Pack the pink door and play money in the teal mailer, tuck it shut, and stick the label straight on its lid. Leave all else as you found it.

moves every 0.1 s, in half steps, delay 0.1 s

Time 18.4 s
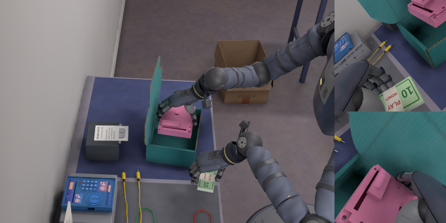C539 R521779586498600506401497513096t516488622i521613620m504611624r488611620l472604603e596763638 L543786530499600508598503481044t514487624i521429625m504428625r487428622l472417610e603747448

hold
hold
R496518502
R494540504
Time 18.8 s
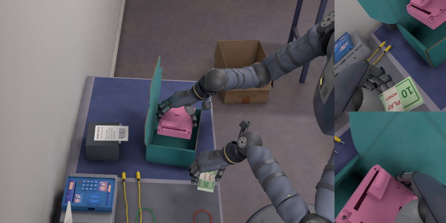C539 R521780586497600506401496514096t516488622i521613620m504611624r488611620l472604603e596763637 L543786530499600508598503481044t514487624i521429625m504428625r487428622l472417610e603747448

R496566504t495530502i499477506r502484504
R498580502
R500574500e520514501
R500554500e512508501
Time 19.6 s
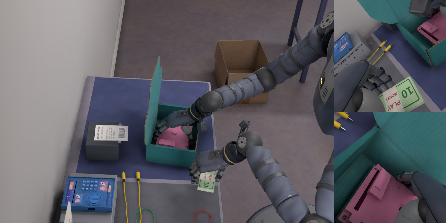C539 R520802587497600506401497515096t516487622i521613619m504611624r488612620l472604603e602768637 L543786530499600508598503481044t514487624i521429625m504428625r487428622l472417610e603746448

R500506500t500498499i500502499m500502499r500502499l500502499
Rt500497498i500502498m500503498r500503498l500504497
hold
R502502500l500503498
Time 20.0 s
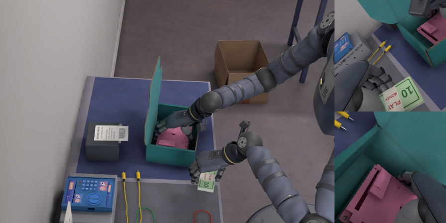C539 R519803587498600506401497515096t516484620i521616618m504615622r488615618l472605602e602768637 L543786530499600508598503481044t514487624i521429625m504428625r487428622l472417610e603747448

R502498500t500498499i500501499m500502498r500502499l499504497
R502482500i500499501
R500462500i500497502m500501499l499503498
R500434500t500497499i500498502m500501499r500501498l500507495
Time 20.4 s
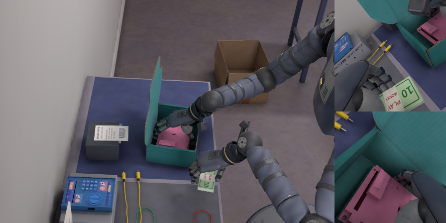C539 R520801587498600506401497515096t516482619i521617617m504616620r488617617l472606601e602768637 L543786530499600508598503481044t514487624i521429625m504428625r487428622l472417610e603747448

R504412502498498500500t499502502i500498502m500495503r500493503l500495503 L500498502
R511406515494498502500t499511505i500491506m500487505r500486505l500487507 L495492514
R518410531490500507500t499512505i500488506m500487505r500488505l500488507e496486538 L490484533
R519416551482500509500t500511504i500485505m500488503r500490502 L483474557500500498500
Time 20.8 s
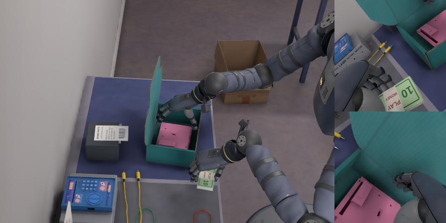C539 R521782589496600503401495514096t515487622i521611622m504608624r488607620l472600605e599765638 L542785532499600508598503481044t514487624i521429625m504428625r487428622l472417610e602747449

R515422567479498511500t500508501i500486502m500490501r500489501 L476468575500498496500
R512426573477498511500t500506500i500492499m500488500r500487500l500499501 L472470586
R508426574474498509500t500505500i500494499m500489500r500488500l500494503 L471474590500498498500
R502428574474496507500t500511500i500492499m500488500r500488500l501492503 L473484592
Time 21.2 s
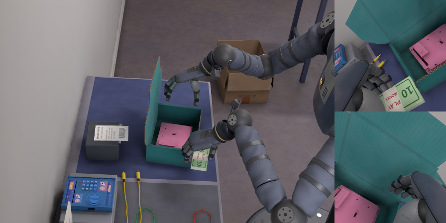C539 R524765602488598487402490514080t515498624i521592626m504593625r488592621l472597606e603763651 L537779548501600508598501482044t514487624i521429625m504428625r487428622l472417610e590753464

R496430576474496507500t500511500i500489500m500488500r500488500l501489502 L473490594500498500500e449506595
R486434579474496505500t500510500i500489500m500488500r500488500l500488501 L473496596e455500594
R476440579472494503500t500510500i500488500m500488500r500488500l500488500 L473498596500496502500e465500594
R458458578470494500500t500510500i500488500m500488500r500488500l500488500 L473502596500496504500e473498594
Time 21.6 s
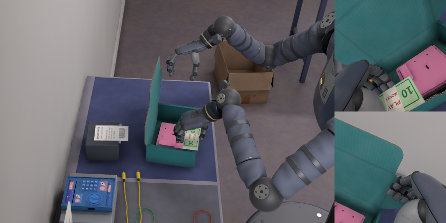C539 R522750619484593467402488513055t515510625i521580626m504578626r488577621l473582609e607760662 L530777569501600507599500483044t514487624i521429625m504428625r487428622l472417610e578755485

R446476577468496498500t500510500i500488500m500495500r500495500l500489500 L473502594500498504500e477494591
R447492569466498496500t500510500i500494500m500494500r500496500l500495500 L473502590e480488587
R455504560466500494500t500503500i500499500m500499500l500497500 L474502583500498502500e486486581
R467512550466502494500t501509498i500494499m500494499 L479500567e491486565
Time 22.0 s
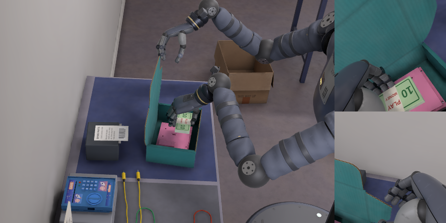C539 R511745634488582445401494513031t515522625i521568626m504568626r488568622l473570609e606755666 L524778589500600507599501485044t514487624i521429625m504428625r487428622l472417610e573754505

R476516537470502496500t500504500i500498500m500498500 L488500545
R485522511480502497500t500509498i500495499m500498499l500499500 L495498520
R491526486t501518495i500491497m500496498 L498498504
R497518482t500499500i500502500m500501500
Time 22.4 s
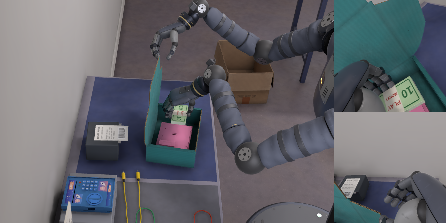C539 R506749639490571430401500514019t515530623i521563625m504565625r488567622l473569609e604755664 L522778598499600507599502486044t514487624i521429625m504428625r487428622l472417610e571751516

hold
Rt499490503
hold
R500500500 L500502500t501462490i499520494m501511497r501506499
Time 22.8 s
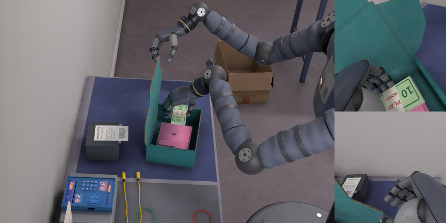C539 R506750637490571430401500514024t515527624i521566625m504566625r488567622l473569609e605756663 L522778597499600507599502486044t514487624i521429625m504428625r487428622l472417610e571751515

L498514498t500468493i499517495m501510497r501505499
L494532498t499472495i500515496m501508498r500504499
L492550498t499475496i500513497
L492560498t499477496i500512497m500507498
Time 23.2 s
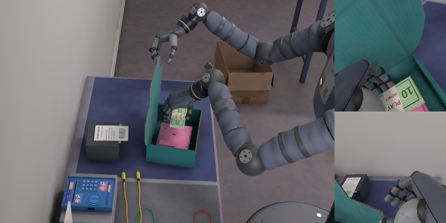C539 R506750637490571430401500514025t515527624i521566625m504566625r488567622l473569609e605756663 L521783597499600507599502486044t513488624i521429625m505428626r487428622l472417610e572752515

L492554496t500478497i500511498m500506499r500503499l500499500
L496540498t500479497i500510498
L498528498t500480498
L500520500t500485499i500507499m500504499r500502500
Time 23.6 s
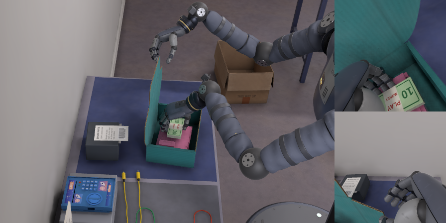C539 R506750637490571430401500514025t515527624i521566625m504566625r488567622l473569609e604756663 L519794597499600507599502486045t513488624i521429625m504428626r487428622l472416610e575756515

L500514500t500495500i500502500m500501500r500501500
L500506500t500501500i500499500m500499500r500499500
Lt500502500i500498500m500497500r500498500l500498500
Lt500502500i500497500m500496500r500496500l501499500
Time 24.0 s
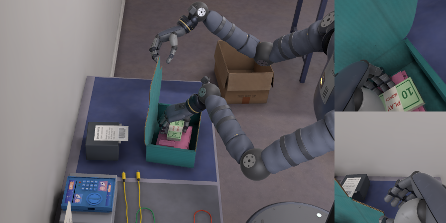C539 R506750637490571430401500514025t515527624i521566625m504566625r488567622l473569609e604756663 L519796597498600507599503486048t513491625i521428626m504428626r487427622l472416610e576757515

Lt500504500i500496500m500495500r500495500l501498500
Lt501506500i500490500m500487500r500490500l500496499
Lm500487500l500498500
L502504500t502503499m500489499l500498500
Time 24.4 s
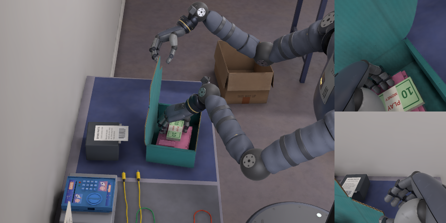C539 R506750637490571430401500514025t515527624i521566625m504566625r488567622l473569609e605756663 L519796597499600507599502486060t514494625i521420626m504419625r487419622l473412609e576757515

Lt502503499i500496500m500492499r500497500
Lt502500500i500498500m500499500l500501500
Lt501493501i500502500m500504501
Lt501487500i500506499m500507500
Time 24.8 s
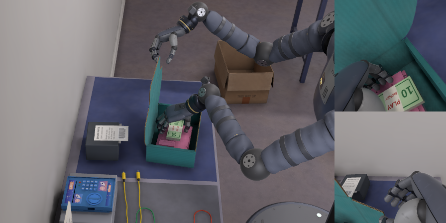C539 R506750637490571430401500514025t515527624i521566625m504566625r488567622l473569609e605756663 L519796597499600507599502486068t514496624i521415626m504411625r487414622l473413610e576757515

L500500500t501484500i500507500m500507500
L500482498i500504500l499497499e492492494
L500458498t500506500i500494500m500498500e486484493
L506428498t500510500i500493500l500501500e482478495
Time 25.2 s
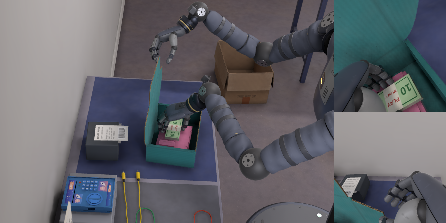C539 R506750637490571430401500514025t515527624i521566625m504566625r488567622l473569609e604756663 L519793597499600507599502486049t515483624i521420626m504418625r487414622l473416610e575756515

L512408491502502500500t500503500i500499500m500504500r500504500l499498499e480476491
L506410464510502497500t500501500i499500500m500512500r500512500l499504498e484484459
L498424430518504493500i500499500m500512500r500512500
L493432412522504491500i500498500m500512500r500512500l499504498
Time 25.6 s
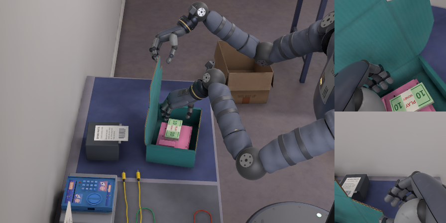C539 R506750637490571430401500514025t515527624i521566625m504566625r488567622l473569609e604756663 L520775592500599512599502485054t515490624i521417625m504424625r487422622l473420611e571752511

L489432408522504491500t500495500i500503500m500498500r500501500l500502499
L485432411519506489500t500489499i500507500m500497500l500502500
L482434415519506489500t500493500m500504500r500504500l500506500
L470438415519504489500t500489500i500512500m500505500
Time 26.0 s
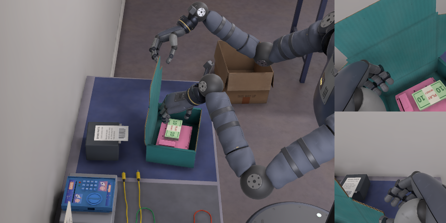C539 R506750637490571430401500514025t515527624i521566625m504566625r488567622l473569609e604756663 L518760572508596528598498481045t515483624i521420626m504426625r487426622l473423609e572751492

L458442416521504487500t500491500i500512500m500505500l500505500
L444448421523506487500t500496500i500506500m500503500l500504500
L432456427525504489500t500497500i500505500m500502500
L426474434530498494500t500496499i500503499
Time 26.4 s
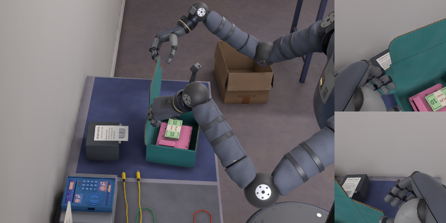C539 R506750637490571430401500514025t515527624i521566625m504566625r488567622l473569609e604756663 L509748555517589543597493477028t515475624i521431626m504433625r487433622l472430609e573746480

L429490442534492498500t500498500i500502500
L441506451534486502500t500497499i500502499m500501499
L458516466530484504500t500500501i500500501m499500500
L480524493520490503500m500500501
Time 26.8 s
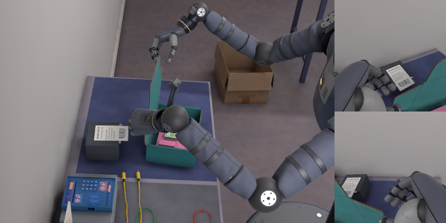C539 R506750637490571430401500514025t515527624i521566625m504566625r488567622l473569609e604756663 L494746544514575565598497482023t515472624i521434625m504434625r487433622l472431609e575746477

L495528516510494501500i500499500
L501520516
L500508506
Lm500500499
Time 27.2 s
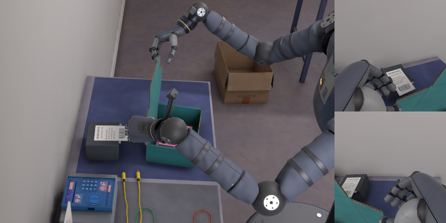C539 R506750637490571430401500514025t515527624i521566625m504566625r488567622l473569609e604756663 L493750546511570570599500486024t515472625i521434625m504434626r487433622l472431609e578751478

hold
R500502498 L500502502
R499514486 L503512514
R499526474t500505500i500497500m500496500r500496500l500496500 L505526526t500494499i500503500m500504500r500505500l500504500
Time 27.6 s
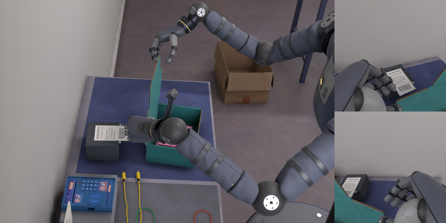C539 R506751637490571430401500514025t515527624i521566625m504566625r488567622l473569609e604756663 L493751546510571570599500486024t515472625i521433625m504434625r487433622l472431609e578751478

R496530468t500506500i500496500r500495500l500495500 L506532532i500504500r500506500l500505500
R494528470t500506500i500496500m500495500r500495500l500495500 L504530530t500494499i500504500m500504500r500506500l500505500
R495524476t500505500i500496500m500495500r500495500l500495500 L503524524t500496500i500504500m500504500r500506500l500505500
R497518484t500505500i500496500m500495500r500495500l500495500 L501516516i500504500m500504500r500506500l500505500
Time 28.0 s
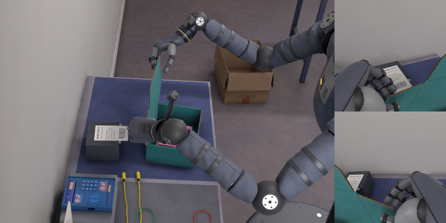C539 R505757630490571430401500514014t515533625i521562625m504562625r488562622l473564609e605760660 L493757552511571570599500486014t515466624i521437625m504438625r487439622l472436609e579754481

R497508490t500505500i500495500m500495500r500495500l500495500 L498508508t500498500i500504500m500505500r500506500l500505500
R496504494t500505500i500495500m500495500r500495500l500495500 L498504506t500497500i500504500m500505500r500506499l500505500
R496502498t500505500i500495500m500495500r500495500l500495500 L498502504t500496500i500505500m500505500r500505499l500505500
R496500500500502500500i500495500m500495500r500495500l500495500 L498500502i500505500m500505500l500505500
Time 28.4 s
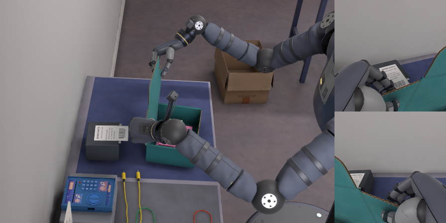C539 R504759628490571430401500514003t515538625i521557625m504555625r488556622l472557609e605761658 L493759555510571570599500486005t515463624i521442625m504444625r487447622l472443609e579755483

R502500500500508500500t500500499i500495500m499500500r500496500 L502500500500492500500t500501500i500505500m500505500r501500500
R508502498500516500500t500506498i500499499m500499499r500499500l500496500 L506500500500484500500t500499500i500503500m499500500r501501500l501504500e513508489
R514502497500526500500t501513496i500498498m500498498r500498499 L514500497500474500500t500493498i500502499m500500499
R516500495500534500500t501518494i500496497m500496498 L518500499500468500500t501487496i500504498m500501499
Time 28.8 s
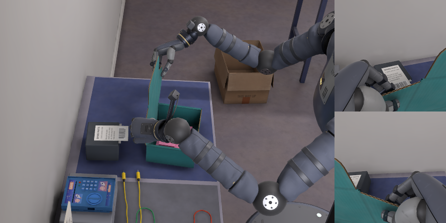C539 R505759628484571432403500523000t515538625i521553625m504554625r488553622l472552609e607762658 L494759554505571571600500494001t515463625i521447626m504447626r488447622l472448609e580756482

R518500495500536500500i499494498r500496498 L518500501500464500500t501485495i500505497m501503498r500503499
R516500493498536500500 L518500501500462500500i499506497r500504498
R516502493498538500500r501495498 L518500503500462500500m500505498
R518502491500538500500i500495498 L518500503500464500500r501505498
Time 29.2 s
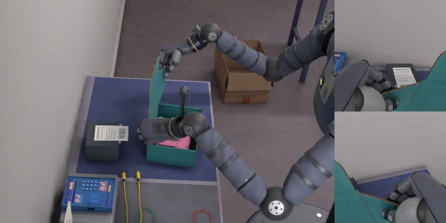C539 R507759627466571438412500548000t514540625i520553625m504554625r487555622l472551609e613768654 L497759554485571569598500521000t515461624i521448624m504446625r487446622l473449609e586761483

R517502489500536498500t502515494 L518502505500464498500
R515502487500536498500 L518502507500462498500i500505498
R515502485500538498500 L518502509500462500500
R515502483500538500500e502512466 L521502513500464500500
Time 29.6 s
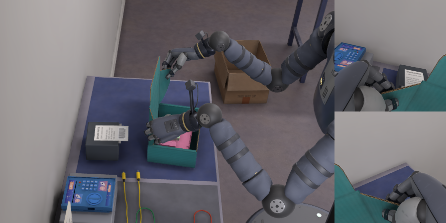C539 R511759626450571450429500571000t515540624i521553625m504554625r487555623l472551609e616773645 L500759555466571562588500547000t514461624i520448624m503446625r487445623l473449609e590767490

R515502479500536500500e499504490 L523502517500464500500e504512542
R517502475500536502500e496498498 L523502521500464500500e493500528
R516504469500532504500e496498496 L523504525502468502500e489494519
R516504463500524506500e498502494 L526504531502474506500e489496515
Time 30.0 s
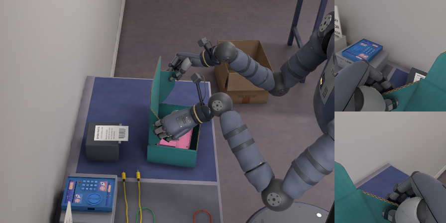C539 R514759622437570466451499587000t515541624i521554625m504554625r487553622l472551609e617775641 L504759558450570551572501569000t515460624i520447625m503447625r487447622l473449609e591770498

R516508457501514512500e509508489 L530508537503484512500e496500508
R518512453501506518500t501513495i499491496r500499499e524512495 L532512540503494518500t502488496i500508497e512508505
R522518457503500522500t500513496i499491497e540514500 L534518532503500522500t501489496i500508498e530518496
R526522463503498526500e554518503 L535522526503502526500e539522488
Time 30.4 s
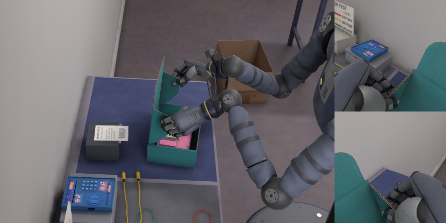C539 R518760615426562475462493592000t517542624i520559626m503554625r488550620l472551609e619776640 L510760563437562546563507577000t518459624i521442626m504447625r488451621l473449609e591770500

R529530470504496532500t497511496 L535530520506504532500t497490496i500511496m501504498r500499500e547524476
R529536476506494536500 L535536514506506536500t497493497i500510497m501503498
R529540482506492536500 L532540506506508536500t498498499i500504499m500502499r500500501
R525542489504492538500t495509496i501485495m501493497r500501501 L528542501506508538500t499501500i500501500m499500500r500499500l500499500
